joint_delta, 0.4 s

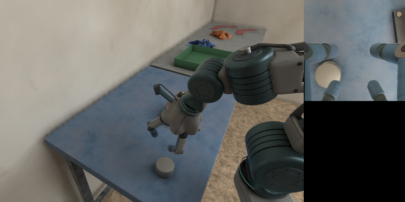R joints 53 -78 -29 147 20 42 141, 423 -110 118, 37 -11 -92, -63 -75 -17, 71, tips 0 -45 157, 45 0 158, 0 45 158, -45 0 158. Torso joints 553. Base. Camera 212 233 534, 52 -62 -59, -76 -65 2

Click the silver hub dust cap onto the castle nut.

R635150591493584416663500t500500500i500500500m500500500r500500500 B500500500
